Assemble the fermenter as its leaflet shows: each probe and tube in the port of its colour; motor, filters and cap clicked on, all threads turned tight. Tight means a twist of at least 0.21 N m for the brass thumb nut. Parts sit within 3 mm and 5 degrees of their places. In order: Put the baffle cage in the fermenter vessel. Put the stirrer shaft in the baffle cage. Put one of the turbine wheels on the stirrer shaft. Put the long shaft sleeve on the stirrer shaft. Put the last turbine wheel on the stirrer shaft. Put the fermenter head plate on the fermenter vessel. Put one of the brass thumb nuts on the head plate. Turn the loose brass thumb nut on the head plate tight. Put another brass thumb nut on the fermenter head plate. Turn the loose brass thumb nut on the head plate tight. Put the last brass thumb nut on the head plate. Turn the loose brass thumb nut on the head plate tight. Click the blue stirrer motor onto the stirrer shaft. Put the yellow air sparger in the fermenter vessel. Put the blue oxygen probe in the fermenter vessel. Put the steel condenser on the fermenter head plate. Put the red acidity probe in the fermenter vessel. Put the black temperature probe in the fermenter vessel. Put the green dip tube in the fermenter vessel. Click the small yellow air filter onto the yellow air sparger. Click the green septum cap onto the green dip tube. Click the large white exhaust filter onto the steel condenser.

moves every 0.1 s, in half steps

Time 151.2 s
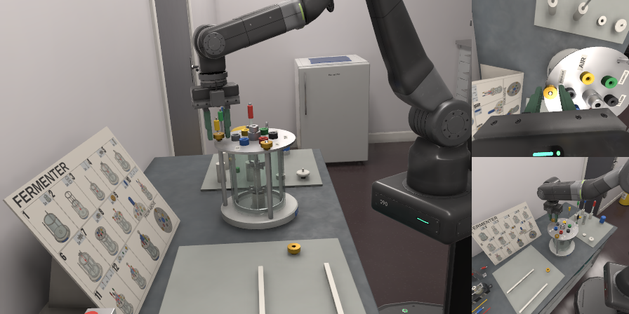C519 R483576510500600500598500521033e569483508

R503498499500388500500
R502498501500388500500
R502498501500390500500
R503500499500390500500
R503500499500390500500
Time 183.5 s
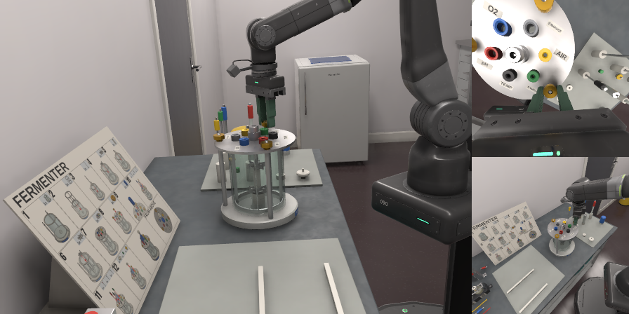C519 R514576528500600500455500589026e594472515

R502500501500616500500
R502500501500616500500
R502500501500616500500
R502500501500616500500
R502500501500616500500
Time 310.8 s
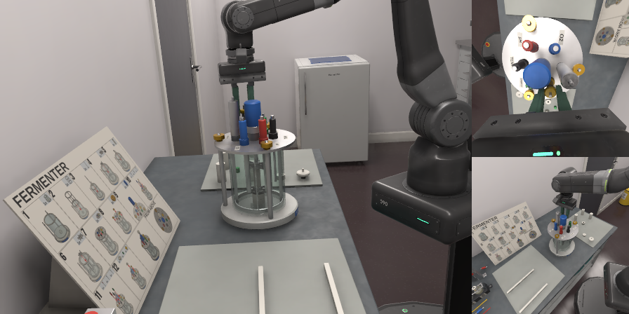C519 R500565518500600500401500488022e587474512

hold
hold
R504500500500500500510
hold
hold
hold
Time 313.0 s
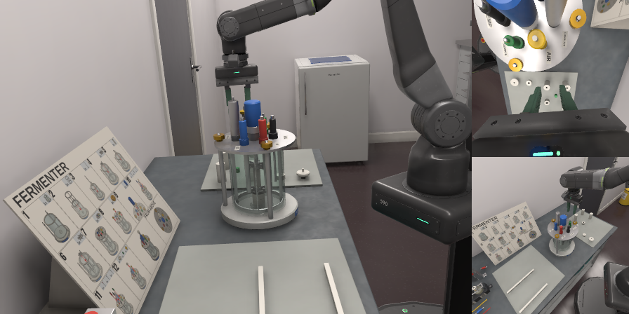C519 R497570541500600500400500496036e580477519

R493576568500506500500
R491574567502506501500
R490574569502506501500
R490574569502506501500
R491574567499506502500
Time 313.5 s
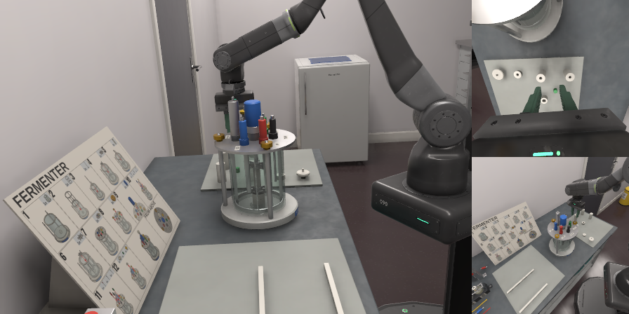C519 R494591560501600500400501501036e567485528

R492572565499506502500
R493568562502506501500
R494560554502506501500
R494546543
R498536533502502501500
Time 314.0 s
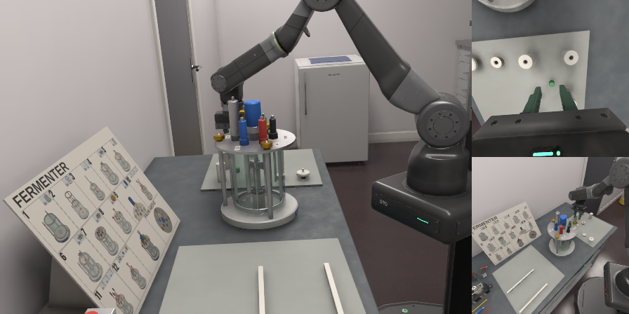C519 R491608576500600500400500506036e556494538

R500524522502502501500
R499514513
R500504506
hold
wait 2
R503510499
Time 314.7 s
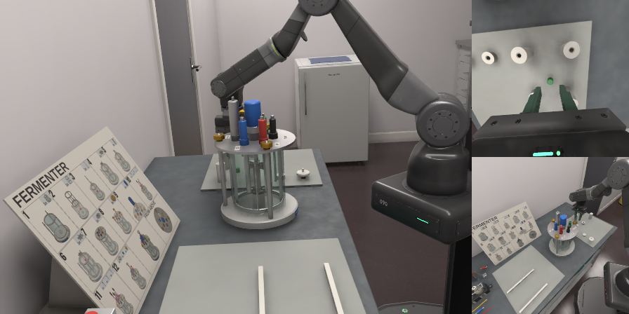C519 R491612579500600500400500507036e553497540

R503524499
R503540499
R503546499
R503542499
R503530499
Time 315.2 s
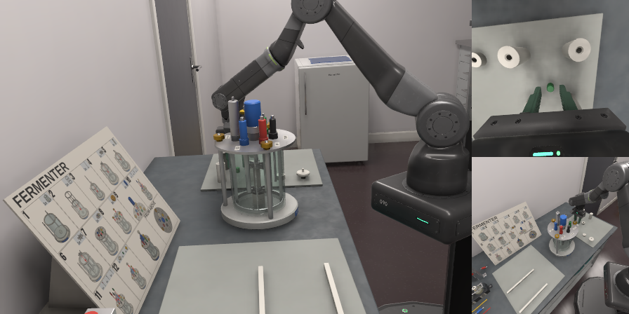C519 R491622579500600500400500507036e549501542

R503518499
R503510499
hold
hold
R502498501498500499464
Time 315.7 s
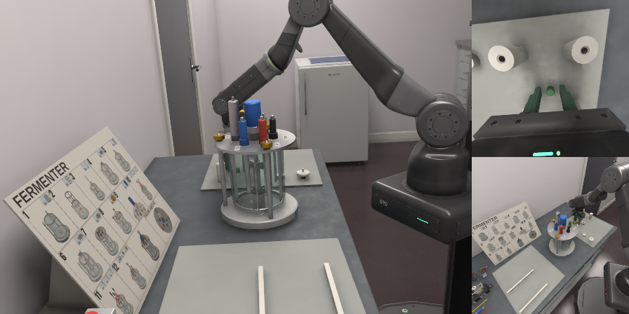C519 R491625579500600500400500507036e548503542

hold
hold
hold
hold
hold
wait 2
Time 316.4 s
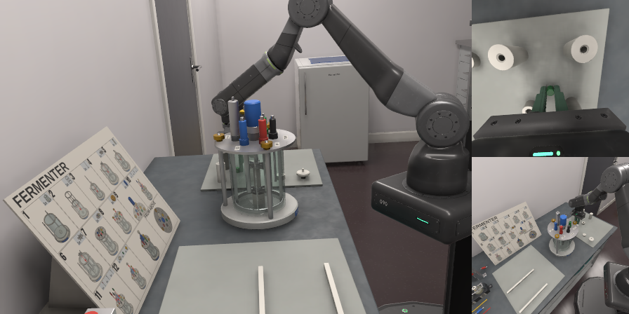C519 R491625579501600499400501507015e547503543

R503482499
R503462497
R505436487502504501500
R510418474500510500500
R517412455500518500500
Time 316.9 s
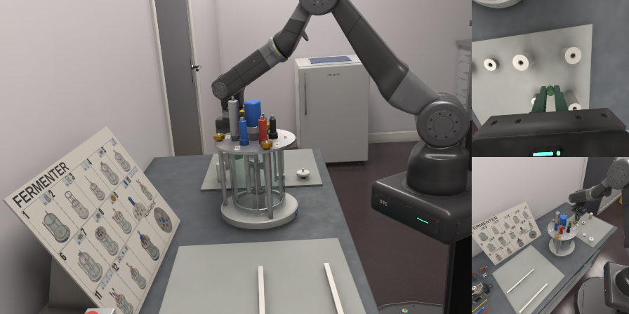C519 R492613577500600500401500511015e554496539

R523418440500524500500
R524420434500526500500
R524420434498526499500
R526424433498528499500
R527426431500528500500
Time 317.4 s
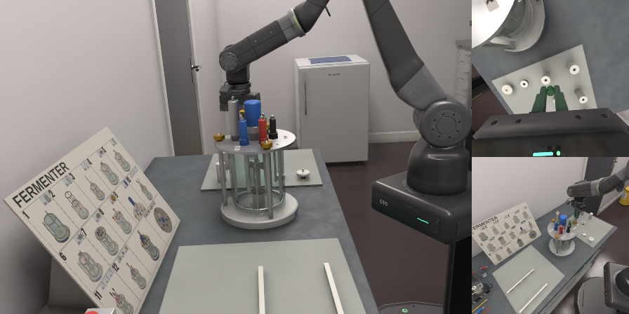C519 R498590558500600500407500537015e569483528

R526428427500528500500
R525428426498530499500
R526430427498530499500
R527432425500530500500
R528434423500530500500
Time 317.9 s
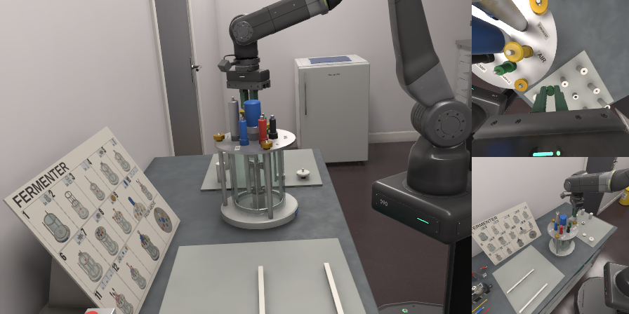C519 R505571538500600500421500561015e585475519

R530436424498530499500
R528446427498528499500
R526458433498524499500
R522474444498520499500
R517486455500516500500
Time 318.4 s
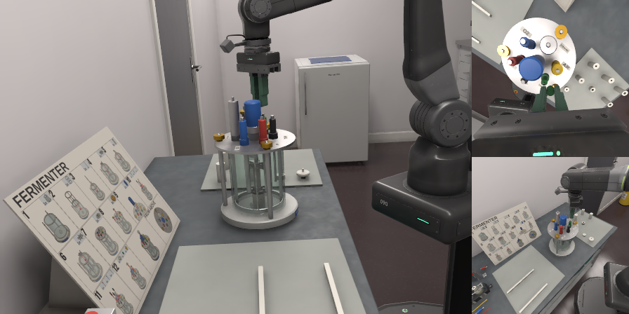C519 R511560520500600499437500578015e598471514

R511500472
R507508488500502500500
R503508497498502499500
hold
hold
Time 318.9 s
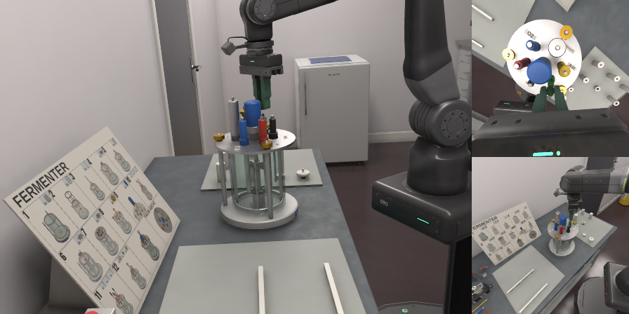C519 R512561518500600499439501579015e599471513

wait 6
R502506501
R502512501
R502516501
R502516501
R502516501
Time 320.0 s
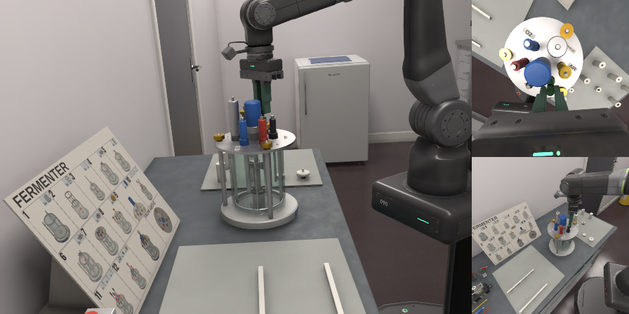C519 R512564518500600499439501579015e598471513

R502514501
R503508499
hold
hold
R501508498
R501516498
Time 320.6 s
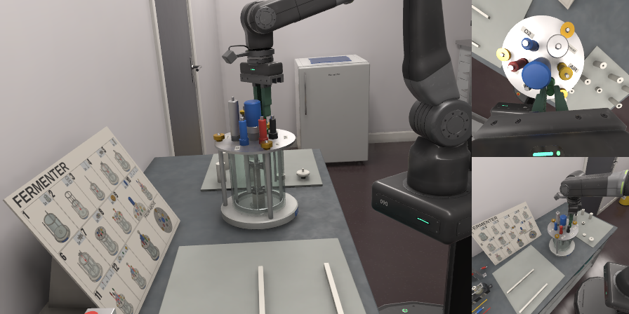C519 R512566518500600499439501579015e597471513

R503524499
R503532499
R502536501
R503542499
R503540499
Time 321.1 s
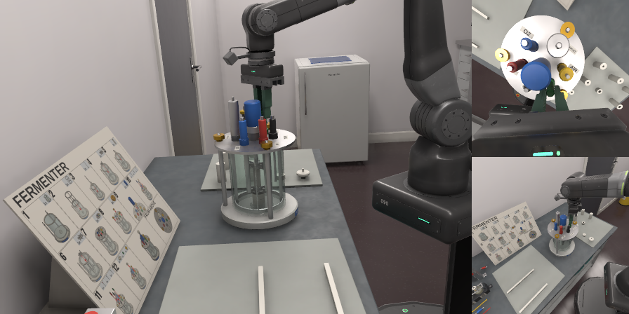C519 R512567518499600499439500579015e597471513

hold
hold
hold
R502518501
R502512501
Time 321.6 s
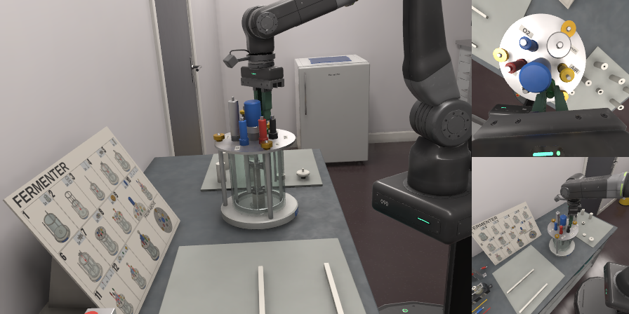C519 R512569518499600499439500579014e596472513

R502506501
R502500501501500498510
hold
hold
R501498498
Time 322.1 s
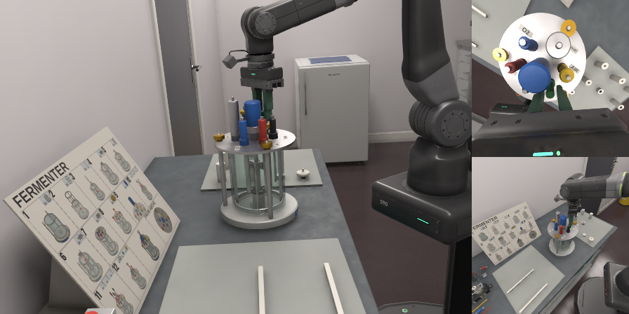C519 R512569518500600499439501579024e596472513

R501496498
R503490499
R502484501
R502488501
hold
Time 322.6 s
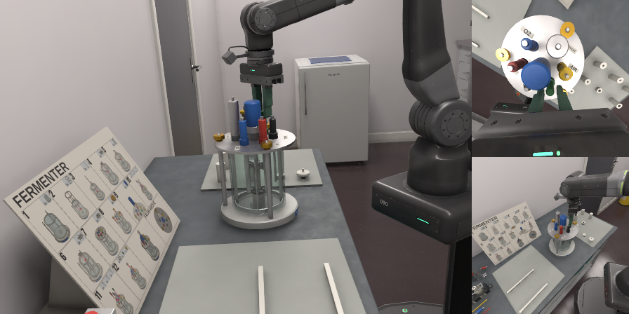C519 R512566518500600499439501579024e597471513

hold
R503500499500500500475
hold
hold
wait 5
R500494500
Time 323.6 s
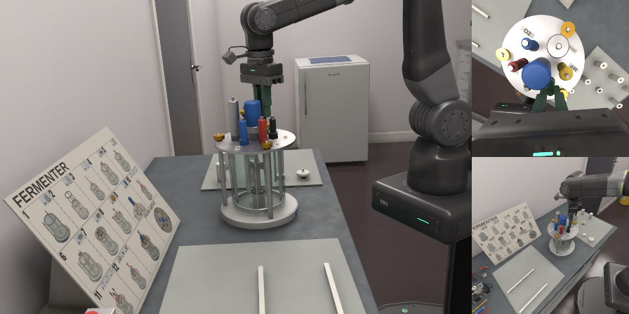C519 R512566518500600499439501579014e597471513

R500490500
R503488499
R503490499
R502492501
hold
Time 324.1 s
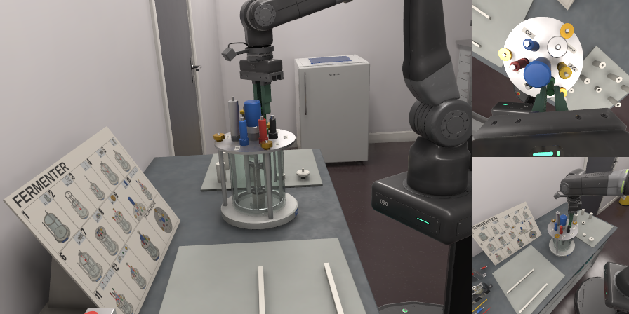C519 R512564518500600499439501579014e598471513

hold
hold
R503504499
R503508499
R501510498
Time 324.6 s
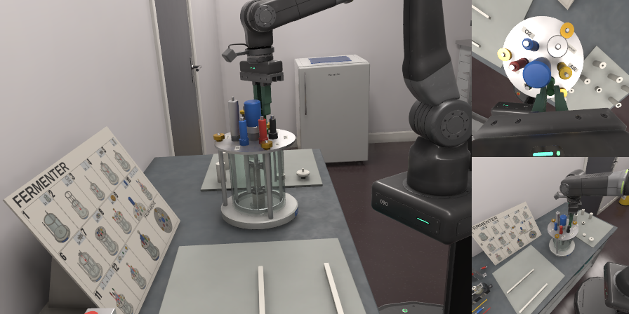C519 R512565518500600499439501579014e598471513

R502508501
R502504501
hold
R503500499
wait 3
R500500500500500500511
hold
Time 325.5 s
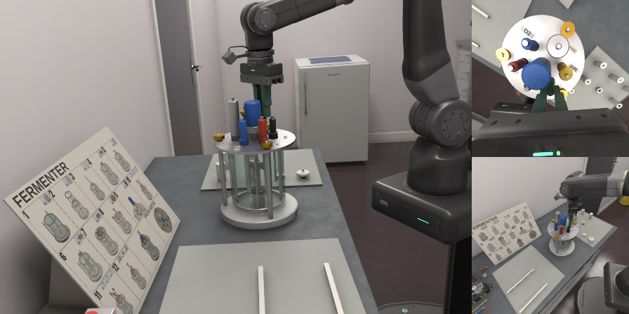C519 R512566518500600499439501579014e597471513

hold
R503498499
hold
hold
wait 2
R502482501
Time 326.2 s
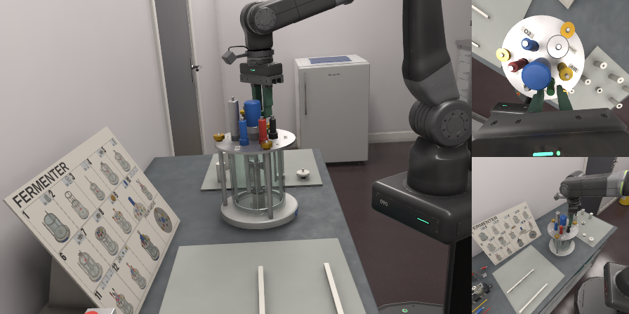C519 R512566518500600499439501579025e597471513

R502462501
R506448502
R508450507500500500533
R519482522500504500500
R530520539500506500500
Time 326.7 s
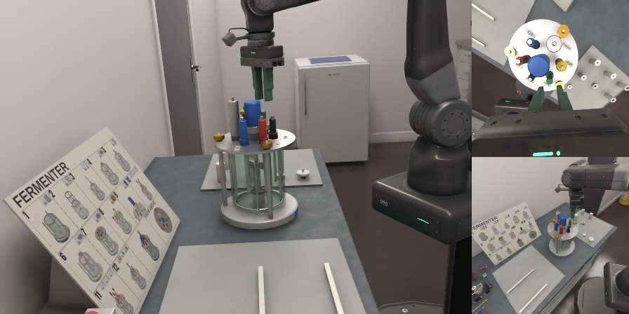C519 R514557520500600499440501580032e602470514

R542548553500508500500
R548564559500510500500
R547576561502512501500
R544580558502512501500
R543582555500512500500
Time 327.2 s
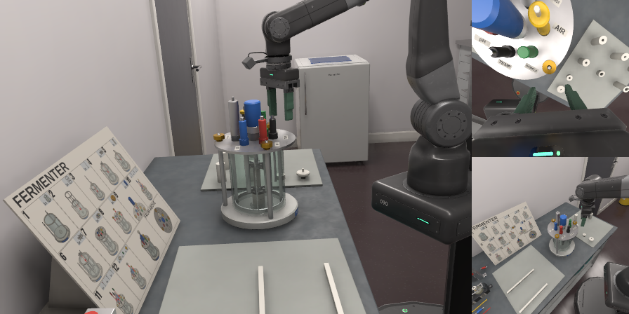C519 R525574536500600499448500585058e603470517

R541582555500512500500
R541584555502512501500
R540582552502512501500
R538576547503512499500
R533568543503510499500
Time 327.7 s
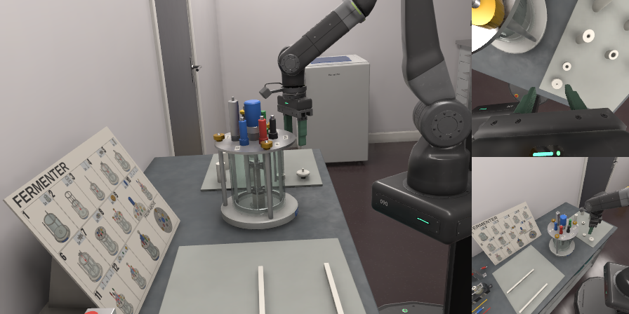C519 R536597550500600500458500591058e594472522

R527556534500508500500
R522544526500508500500
R515528517
R509516510502502501500
R505508504
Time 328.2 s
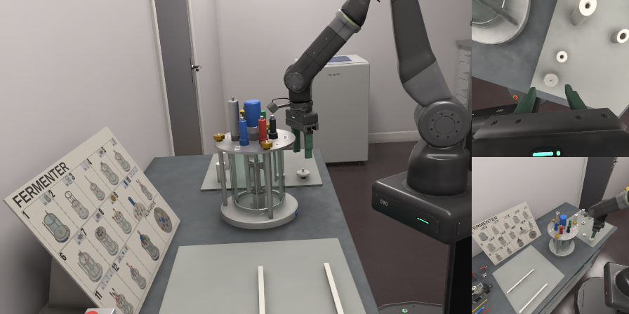C519 R541608557500600500463500593058e587475527

hold
hold
hold
hold
R501512498
R501530498
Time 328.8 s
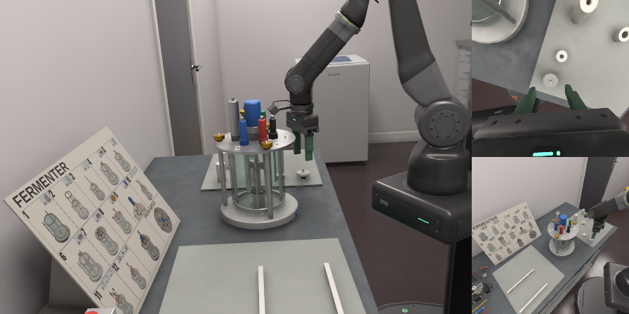C519 R541610557500600500463500593058e586475527

R500550500
R500560500
R503554499
R503538499
R503522499
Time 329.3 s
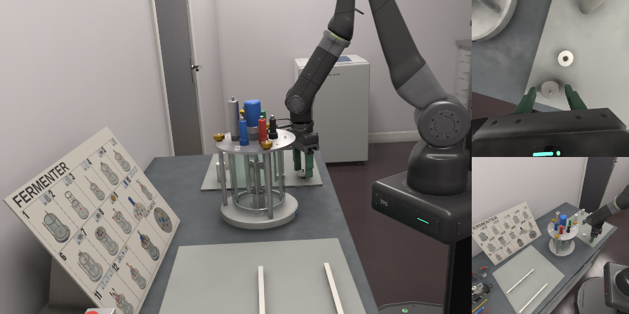C519 R541622557500600500463500593058e573481530

R501512498
R501506498
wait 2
R503498499500500500460
R503498499500500500460
R501498498500500500460
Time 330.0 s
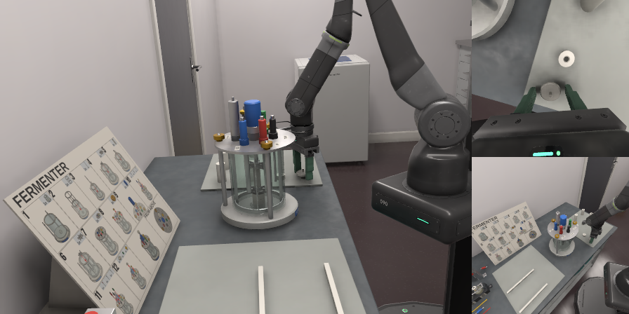C519 R541624557500600500463500593058e572482531

hold
R500500500500500500461
R502500501
hold
hold
hold
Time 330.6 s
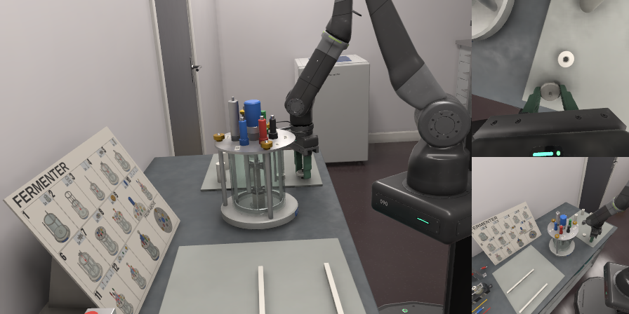C519 R541624557500600500463500593038e572482531

hold
R503482499
R501462496
R495434492
R487412484
R478404474
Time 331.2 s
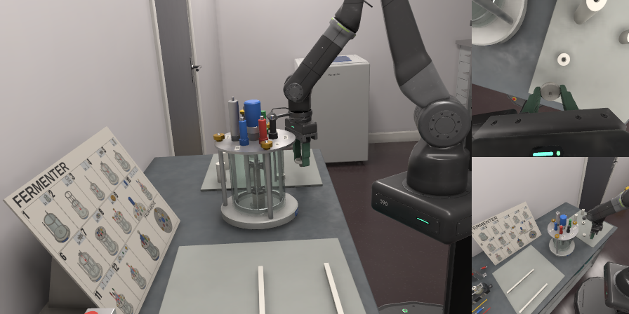C519 R540614556500600500463500593038e583476527

R468406466
R461408461
R461408461
R461410461
R460410459
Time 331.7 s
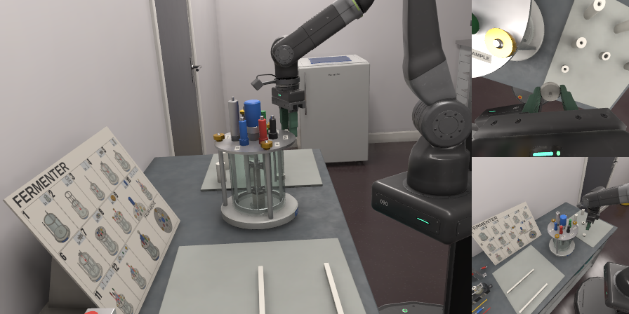C519 R529586546500600500463500593038e598471520

R459414456
R455416455
R451418455
R450420453499502502500
R449422450
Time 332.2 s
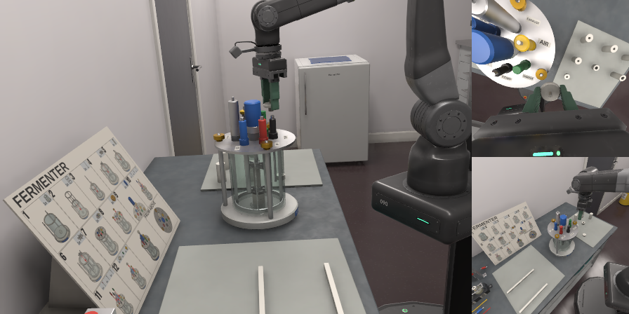C519 R517563534500600500464500593038e601470517

R448426447500504500500
R443434441
R443444437498504499500
R445454438498504499500
R452466441500504500500
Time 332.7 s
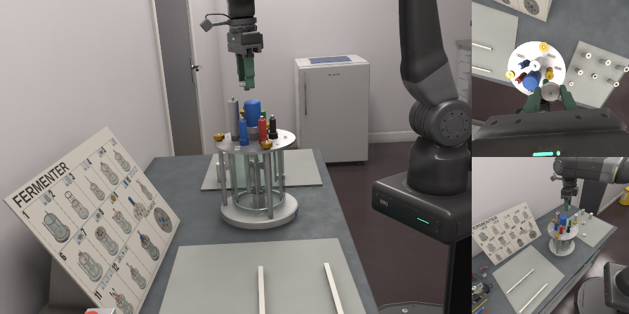C519 R501546518501600500467500594038e592473513

R460482448499504502500
R471496459
R483506476500502500500
R495510492
R501506498
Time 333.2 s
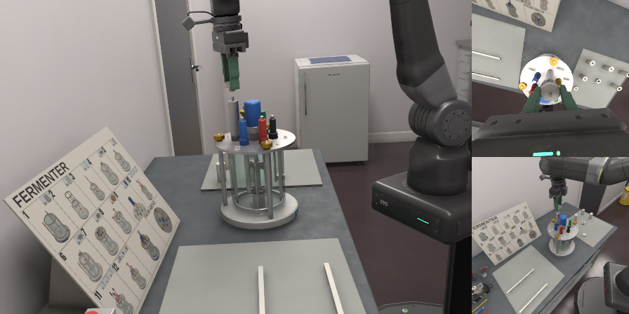C519 R494545509501600500469500595038e585475510

R503502499499500502500
hold
hold
hold
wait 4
R502504501
